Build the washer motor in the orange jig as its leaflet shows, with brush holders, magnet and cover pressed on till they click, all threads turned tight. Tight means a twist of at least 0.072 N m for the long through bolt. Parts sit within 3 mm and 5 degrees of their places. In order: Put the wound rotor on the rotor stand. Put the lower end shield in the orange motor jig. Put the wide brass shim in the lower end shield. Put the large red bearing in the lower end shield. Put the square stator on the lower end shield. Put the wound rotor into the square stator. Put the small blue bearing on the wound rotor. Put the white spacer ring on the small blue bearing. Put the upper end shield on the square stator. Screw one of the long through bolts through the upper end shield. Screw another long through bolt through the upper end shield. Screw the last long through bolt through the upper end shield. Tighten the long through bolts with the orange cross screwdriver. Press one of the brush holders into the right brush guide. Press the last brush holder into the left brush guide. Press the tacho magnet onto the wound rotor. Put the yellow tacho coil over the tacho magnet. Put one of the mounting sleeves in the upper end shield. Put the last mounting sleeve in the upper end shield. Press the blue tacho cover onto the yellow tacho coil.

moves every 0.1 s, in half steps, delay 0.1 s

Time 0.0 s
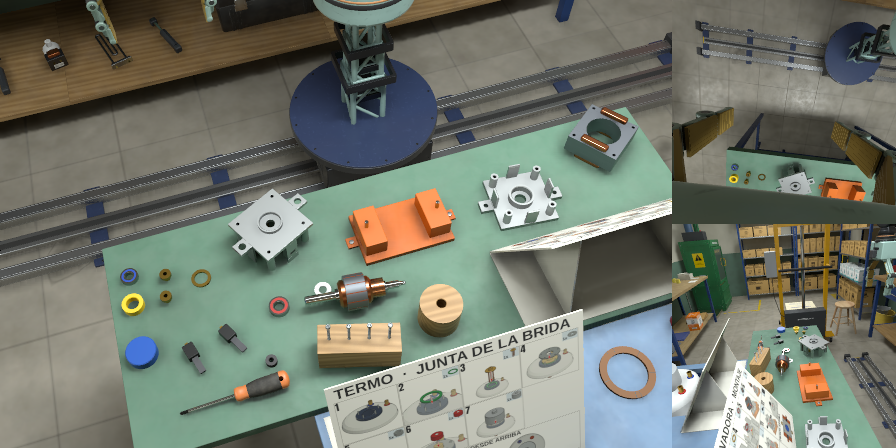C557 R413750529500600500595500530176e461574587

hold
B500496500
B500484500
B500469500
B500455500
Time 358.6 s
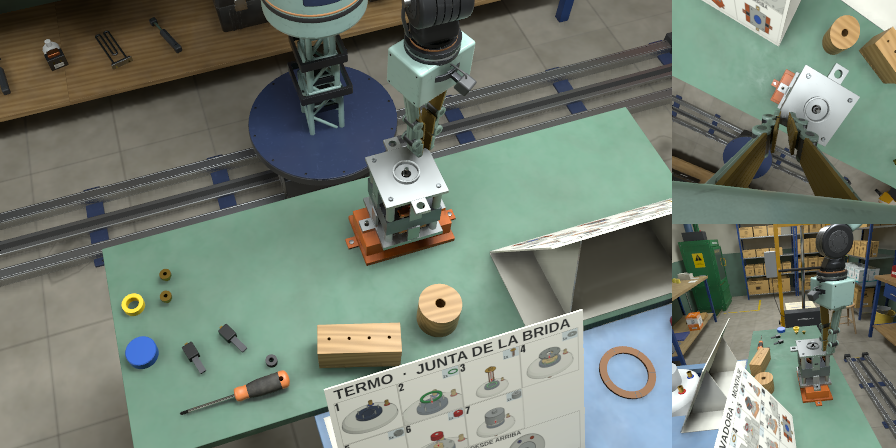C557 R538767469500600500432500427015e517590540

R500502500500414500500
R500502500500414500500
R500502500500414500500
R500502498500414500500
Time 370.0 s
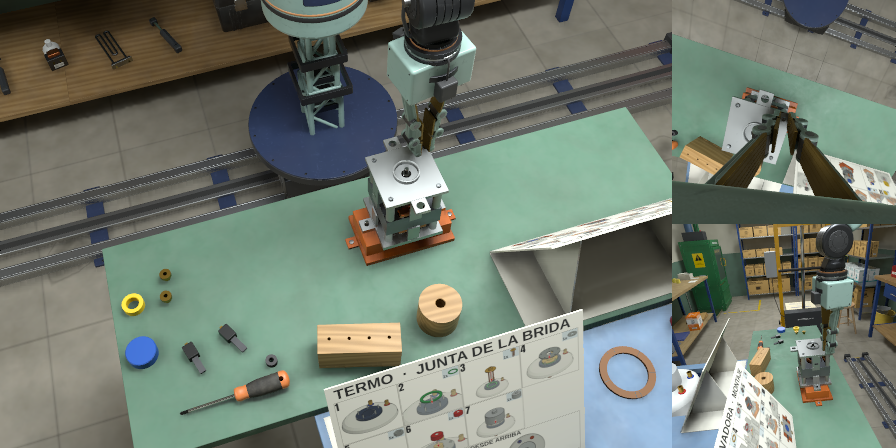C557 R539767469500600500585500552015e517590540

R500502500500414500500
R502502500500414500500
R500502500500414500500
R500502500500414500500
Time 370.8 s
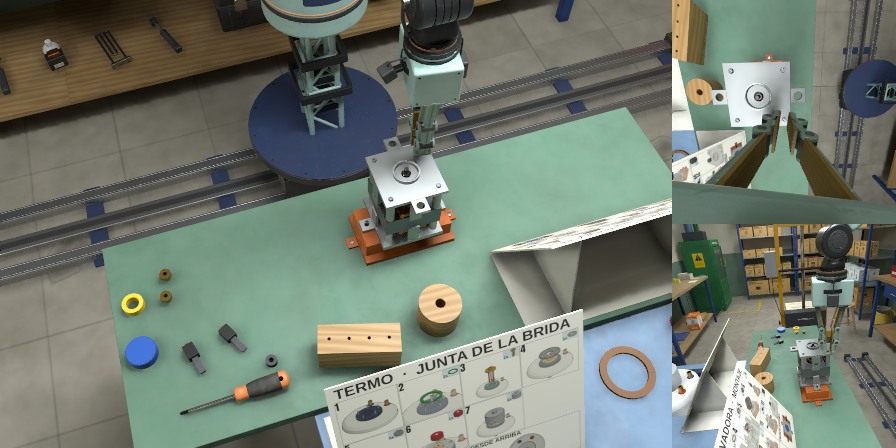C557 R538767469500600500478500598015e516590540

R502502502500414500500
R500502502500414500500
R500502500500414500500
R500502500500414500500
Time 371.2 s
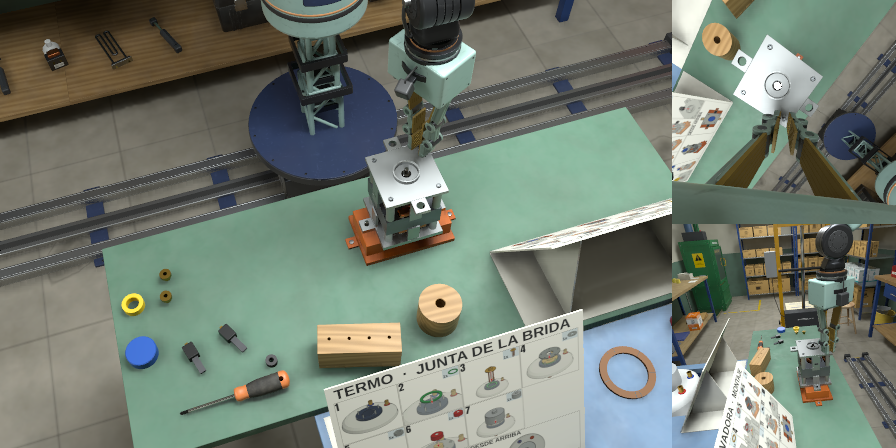C557 R538767469500600500425500566015e517590540

R500502500500414500500
R500502502500414500500
R500502500500436500500
R500502500500468500500
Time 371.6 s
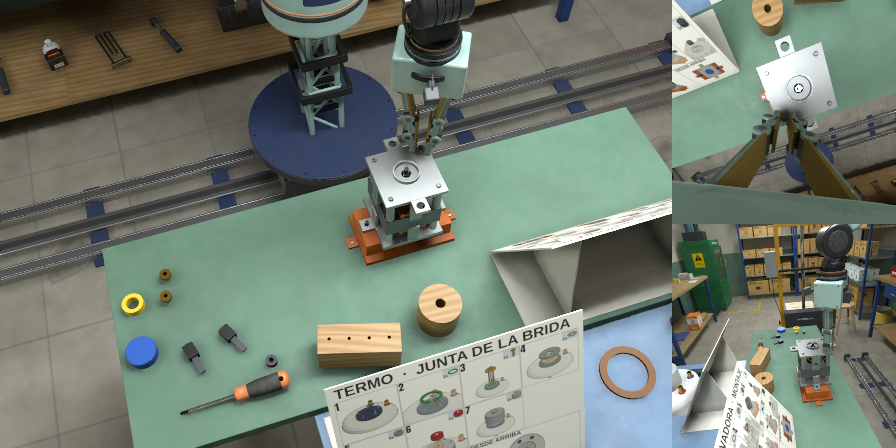C557 R538767469500600500401500511015e517590540

hold
hold
R500502500500502500485
hold
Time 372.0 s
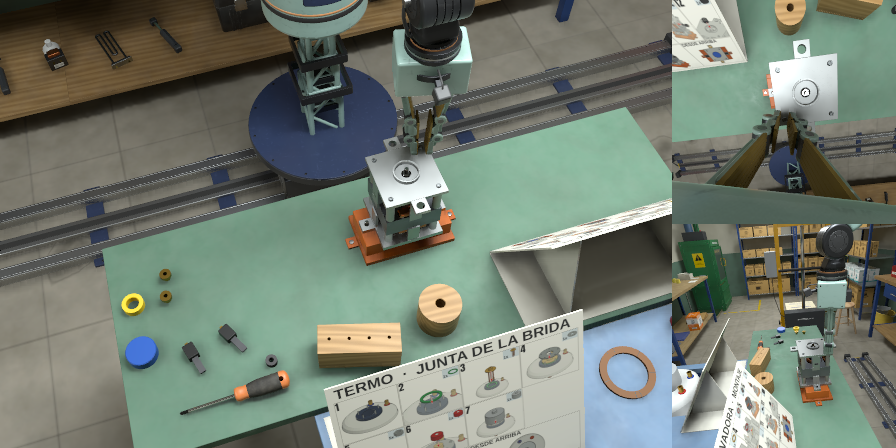C557 R539767469500600500400500496015e517590540

hold
hold
hold
R500500500500522500500
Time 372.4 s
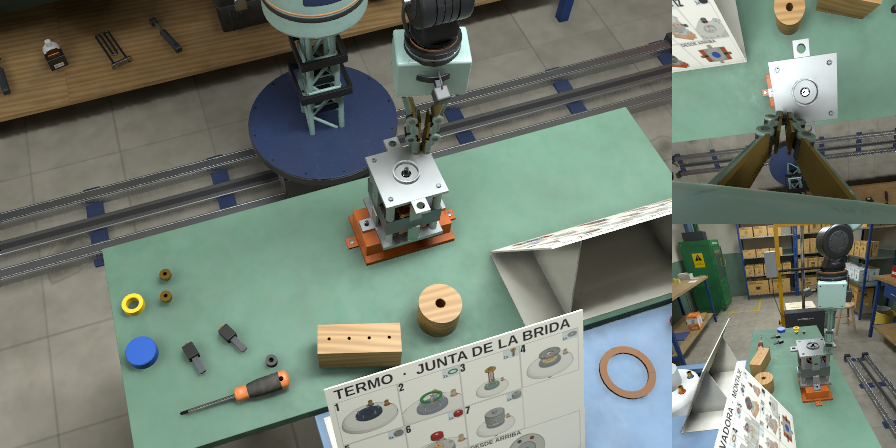C557 R538767469500600500400500496007e517590540

R500500500500556500500
R500500500500580500500
R500500500500586500500
R500500500500586500500
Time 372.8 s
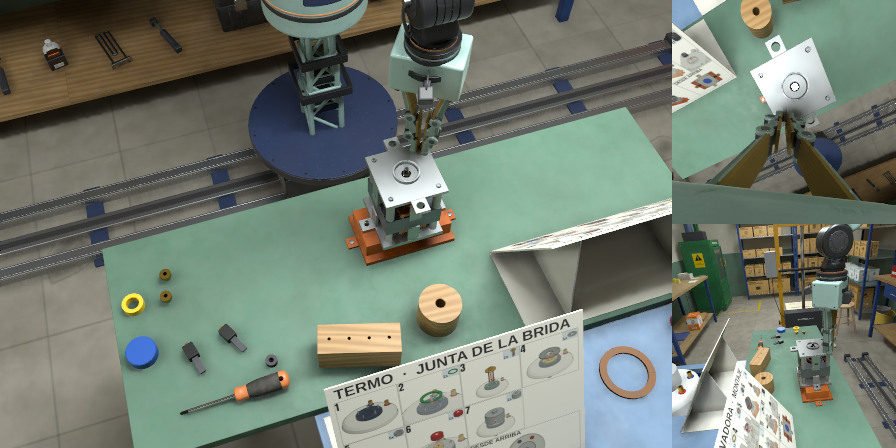C557 R538767469500600500407500537007e517590540

R500500500500586500500
R500500500500584500500
R500500500500586500500
R500500500500586500500
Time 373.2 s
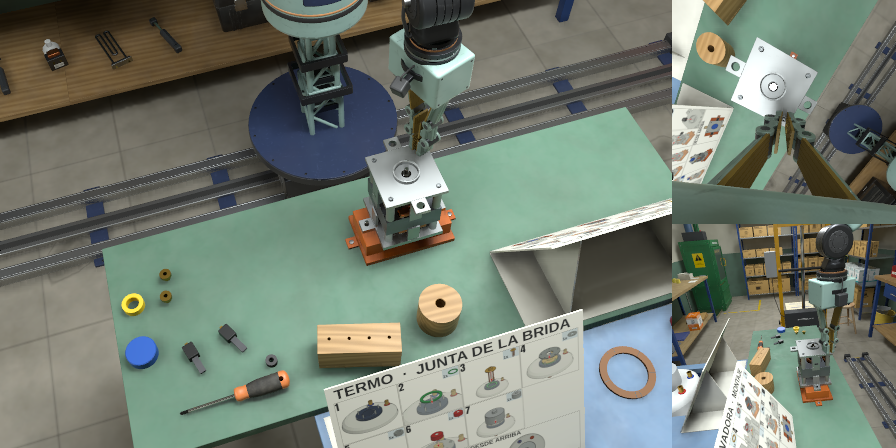C557 R538767469500600500445500584007e516590540

R500500500500586500500
R500500500500586500500
R500500500500586500500
R500500500500586500500
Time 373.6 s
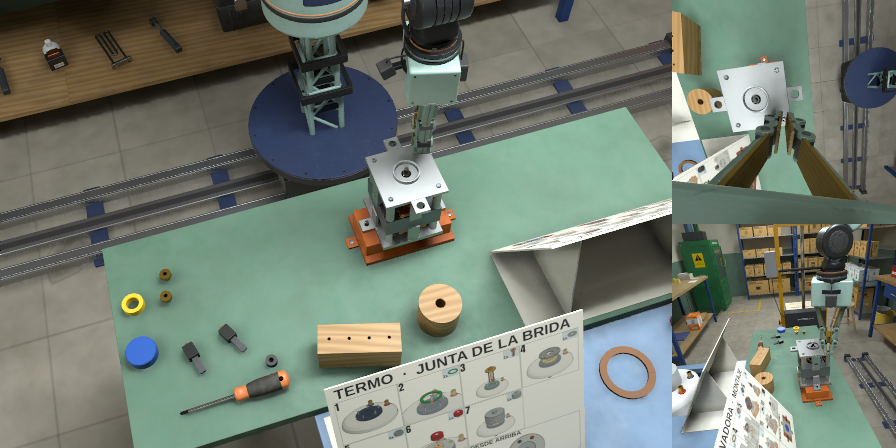C557 R538767469500600500512500599007e516590540

R500500500500586500500
R500500500500586500500
R500500500500586500500
R500500500500586500500
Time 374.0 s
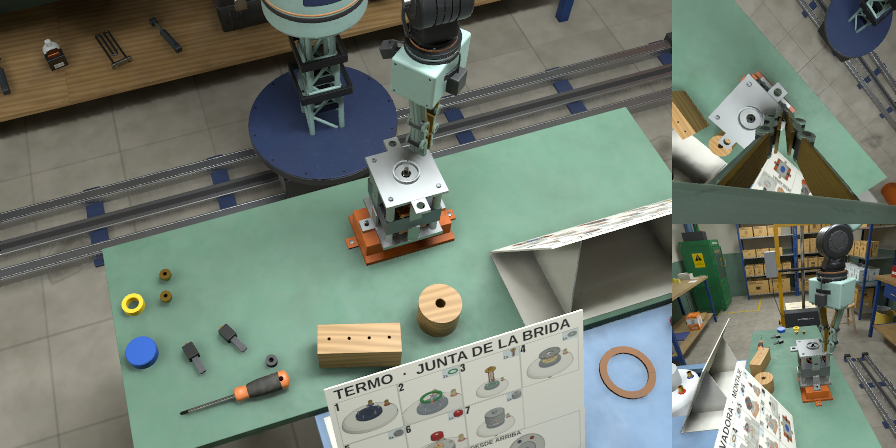C557 R538767469500600500568500573007e517590540

R500500500500586500500
R500500500500586500500
R500500500500586500500
R500500500500586498500
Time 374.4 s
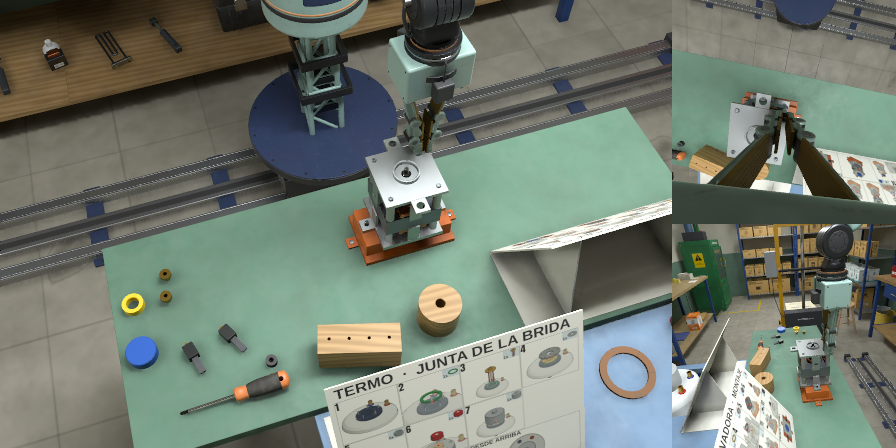C557 R538767469500600500596500528007e517590540

R500500500500586500500
R500500500500586500500
R502500500500586500500
R500500500500586498500
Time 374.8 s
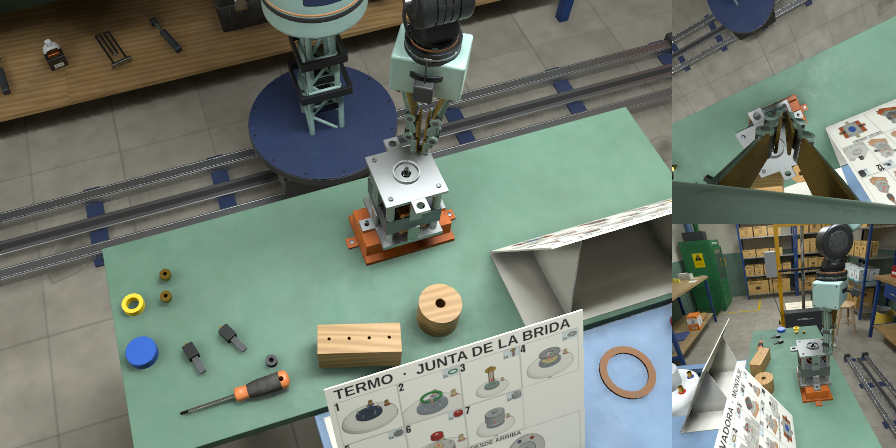C557 R538767469499600500591501459007e517590540

R500500500500586498500
R500500500500586500500
R500500500500586502500
R500500500500584500500
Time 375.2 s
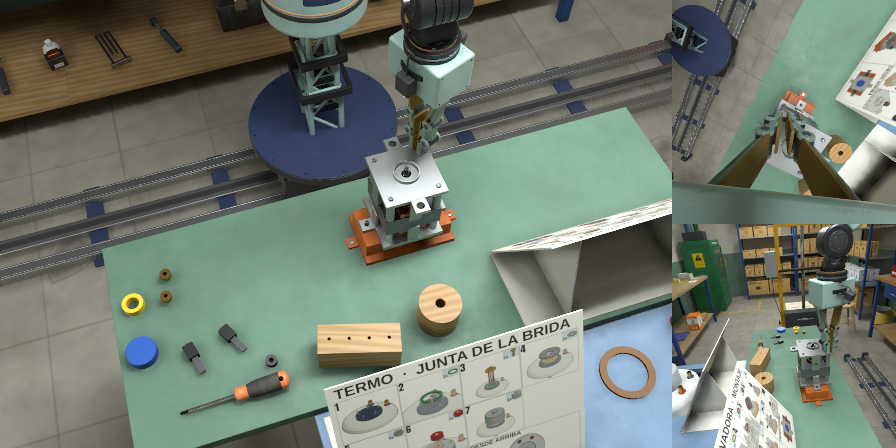C557 R538767469499600500551500414007e517590540

R500500500500586498500
R500500500500586498500
R500500500500586502500
R500500500500586502500
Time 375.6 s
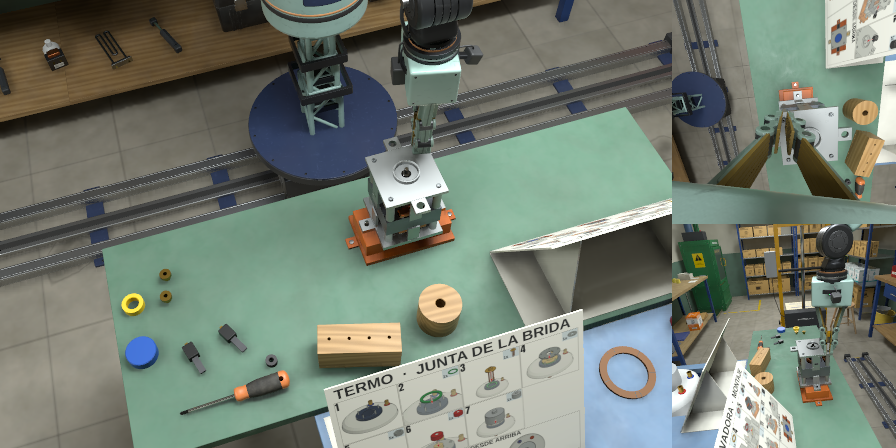C557 R538767469500600500499500400007e516590540

R502500500500586500500
R500500500500586498500
R500500500500586498500
R500500500500586500500
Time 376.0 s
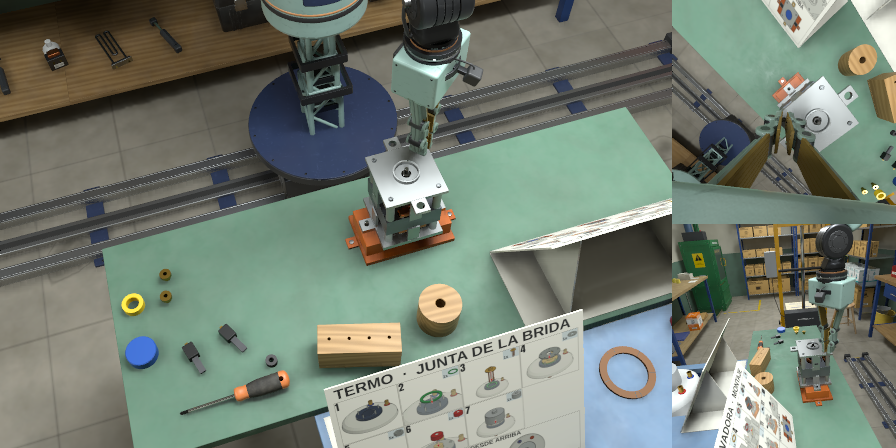C557 R538767469500600500441500419007e517590540

R500500500500578500500
R500500500500548500500
hold
hold
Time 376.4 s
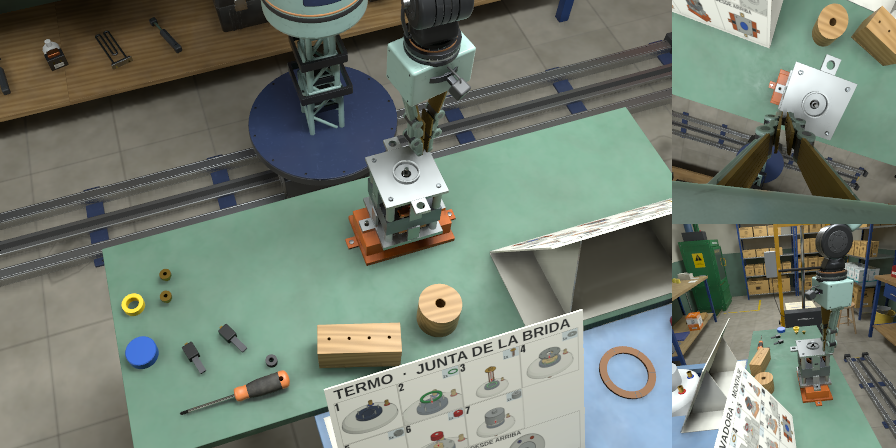C557 R538767469500600500412500453007e516590540

R500500500500500500510
R500500500500500500508
hold
hold
hold
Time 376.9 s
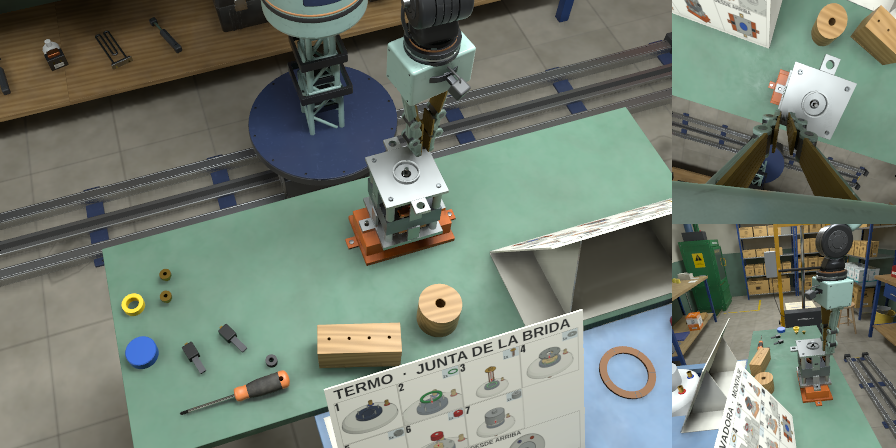C557 R538767469500600500412500453015e516590540

R500502500500478500500
R500502500500444500500
R502502500500420500500
R502502500500414500500
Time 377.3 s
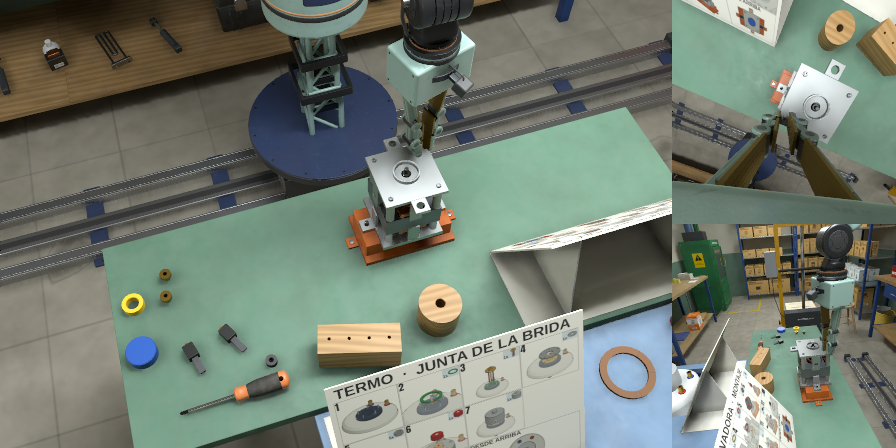C557 R538767470500600500421500438016e516590540

R502502500500414500500
R500502500500414500500
R500502500500414500500
R500502500500414500500
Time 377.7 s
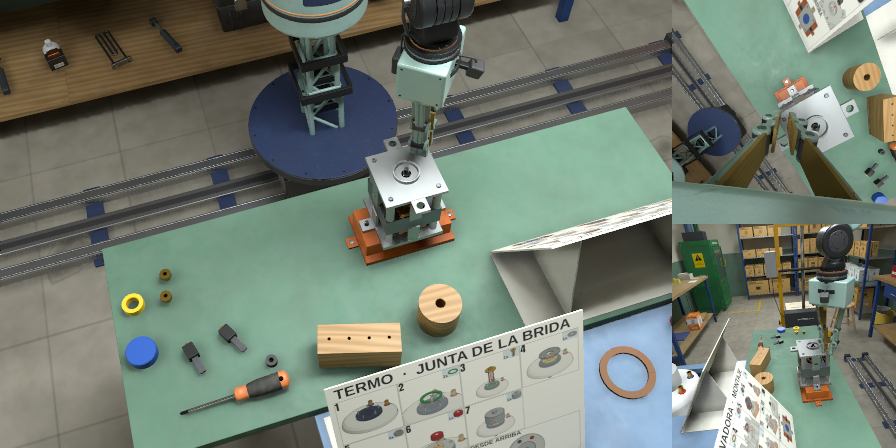C557 R539767470500600500472500404016e516590540

R500502498500414500500
R500502498500414500500
R500502500500414500500
R500502502500414500500
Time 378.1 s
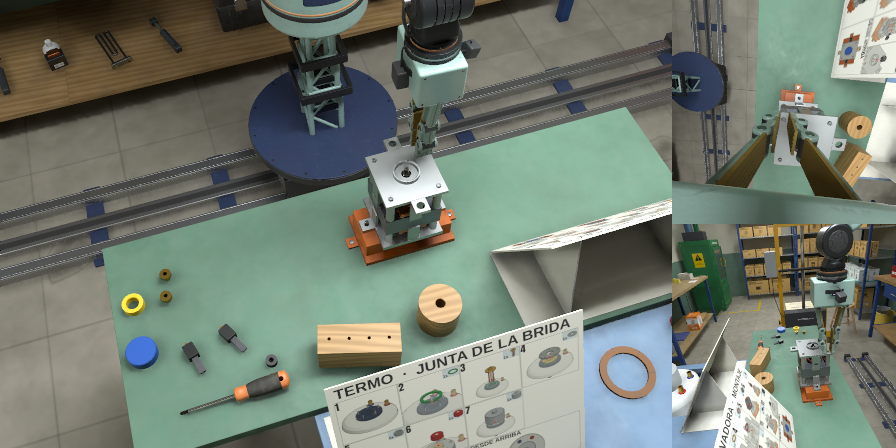C557 R539767469500600500533500406016e516590540

R500502500500414500500
R500502498500414500500
R500502498500414500500
R500502500500414500500
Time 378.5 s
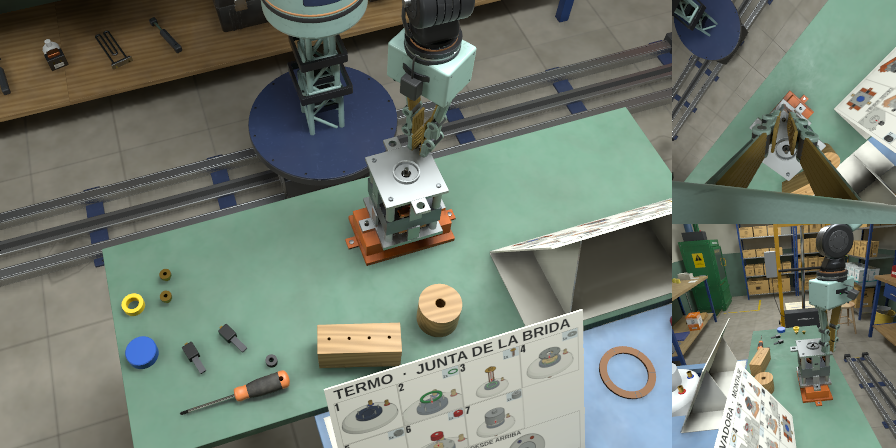C557 R539767469500600500586500449016e516590540

R500502500500414500500
R500502500500414500500
R500502500500414500500
R500502500500414500500
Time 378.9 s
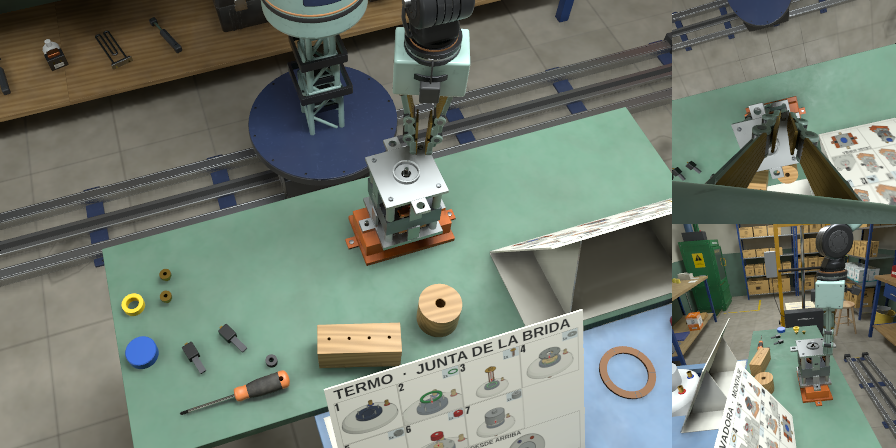C557 R539767469500600500600500508016e516590540

R500502500500414500500
R500502498500414500500
R500502500500414500500
R500502500500414500500
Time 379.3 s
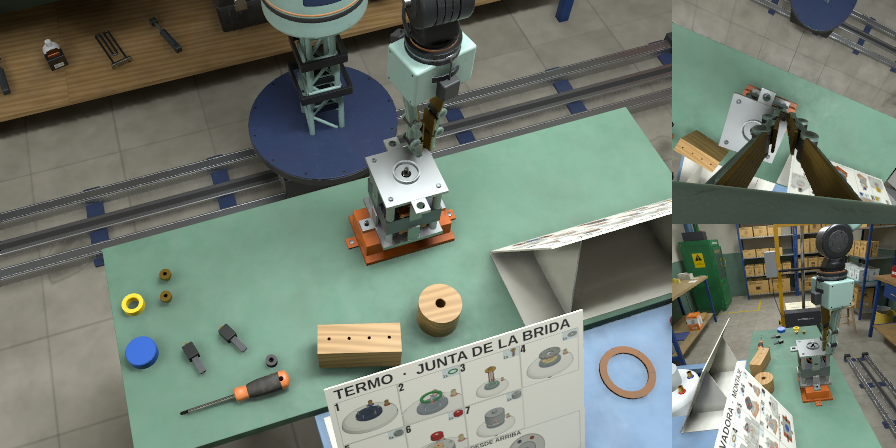C557 R539767469500600500581500559016e517590540

R500502500500414500500
R500502500500414500500
R500502500500414500500
R502502500500414500500
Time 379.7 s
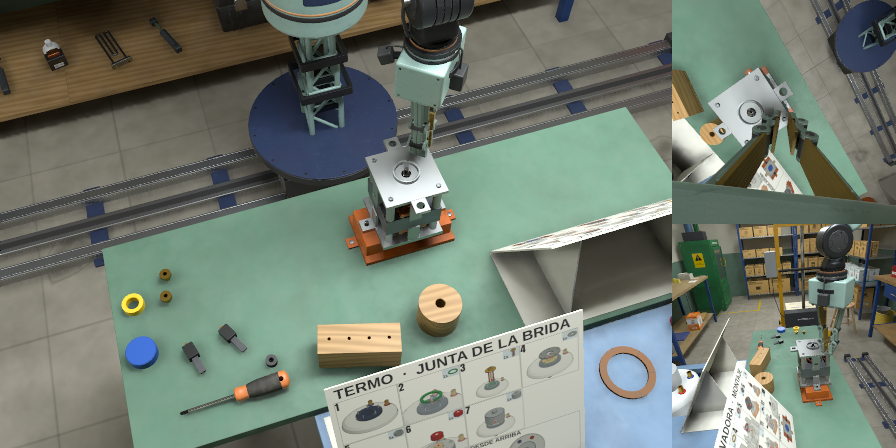C557 R538767469500600500532500595016e516590540

R502502500500414500500
R500502500500414500500
R498502500500414500500
R500502500500414500500
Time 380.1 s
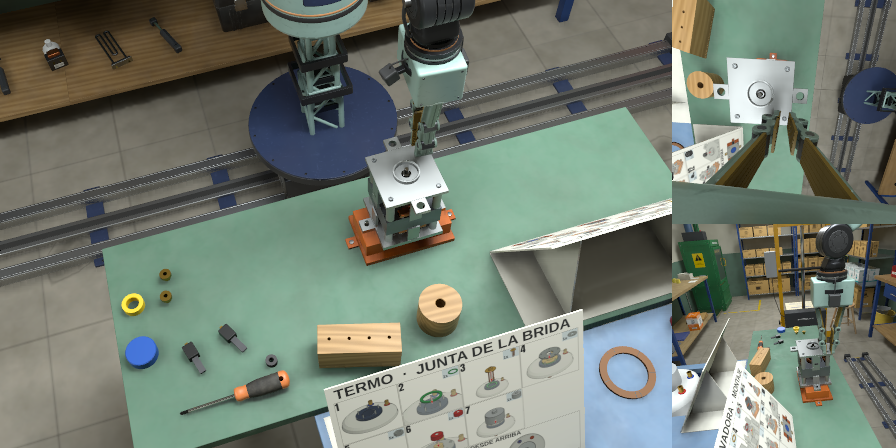C557 R539767469500600500470500595016e516590540

R500502500500414500500
R500502500500414500500
R500502500500414500500
R500502500500414500500
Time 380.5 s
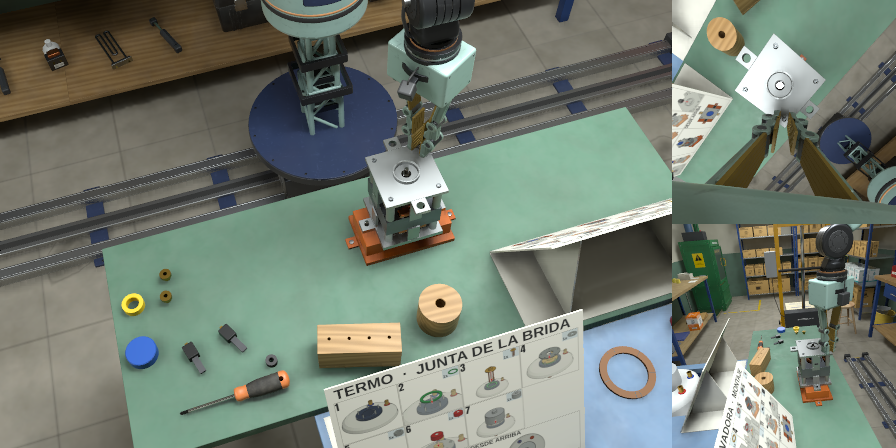C557 R538767469500600500420500561016e516590540

R500502502500414500500
R500502500500422500500
R500502500500452500500
R500502500500482500500
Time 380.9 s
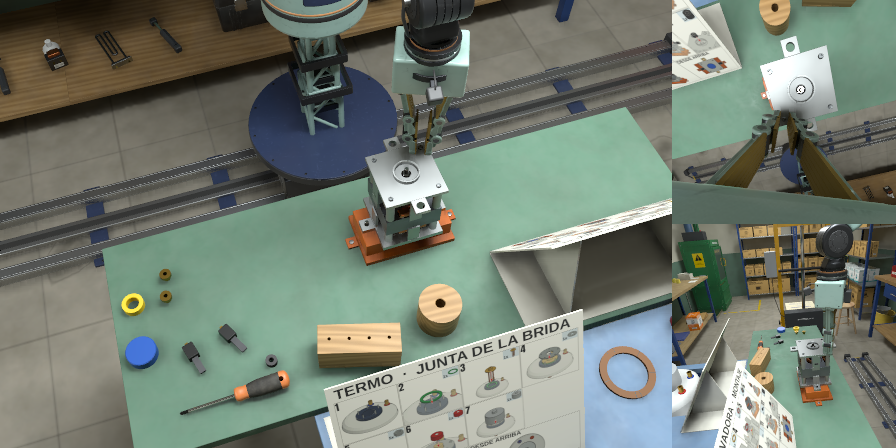C557 R538767469500600500400500505015e516590540

hold
hold
R500502500500502500485
hold
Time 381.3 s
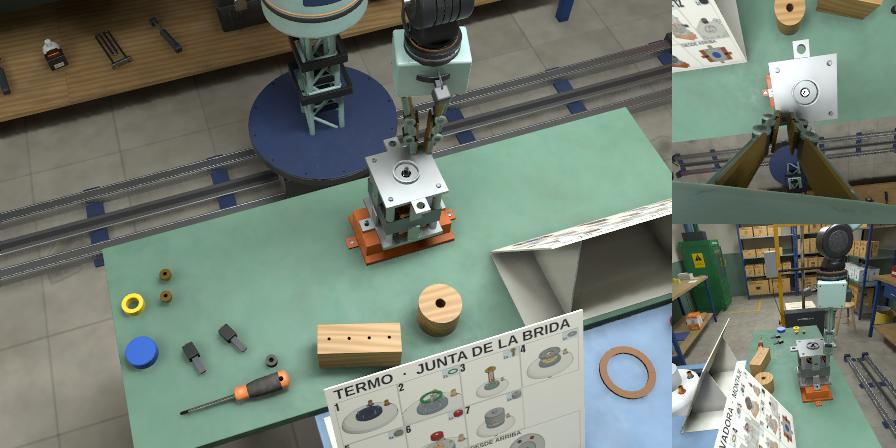C557 R538767469500600500400500496016e516590540

hold
hold
R500500500
hold
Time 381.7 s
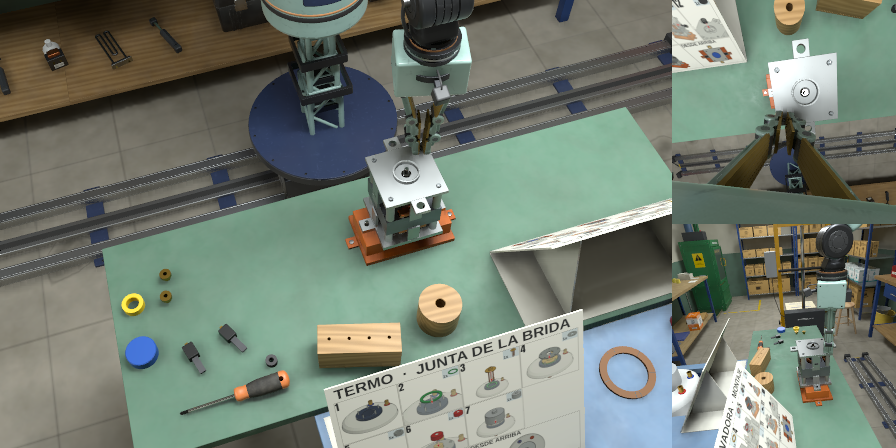C557 R538767469500600500400500497008e516590540

R500500500500508500500
R500500500500538500500
R500500500500568500500
R500500500500584500500
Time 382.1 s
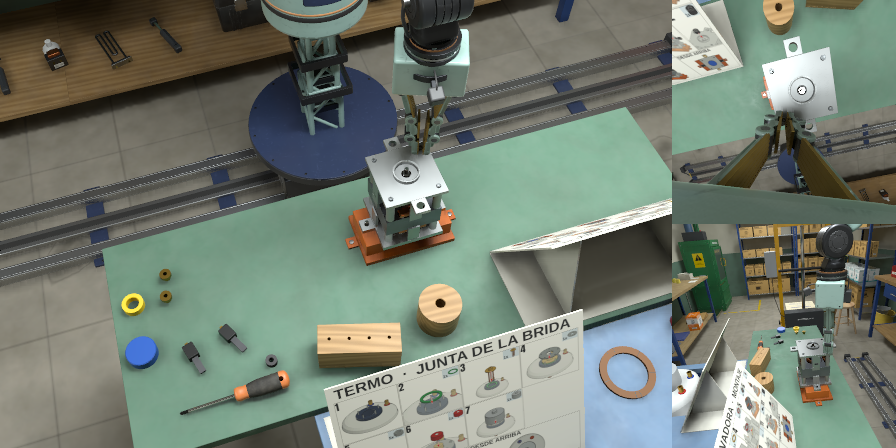C557 R538767469500600500401500514008e516590540

R500500500500586500500
R502500500500586500500
R502500500500586500500
R500500500500586500500
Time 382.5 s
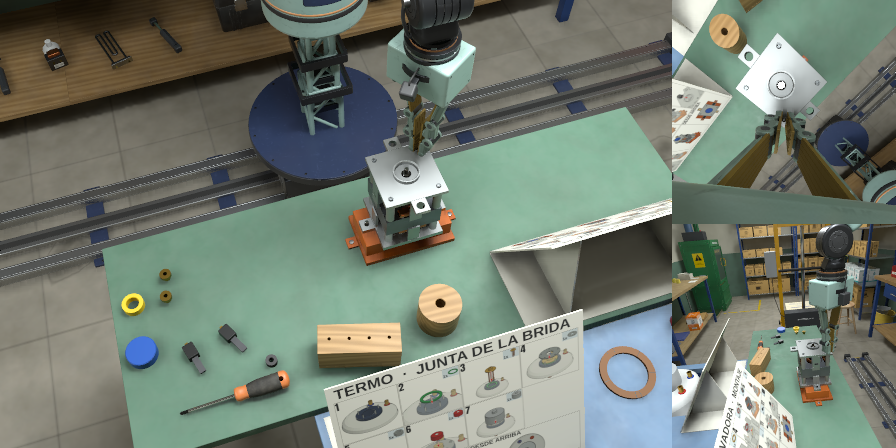C557 R538767469500600500428500569008e516590540

R500500500500586500500
R500500500500586500500
R502500500500586500500
R502500500500586500500
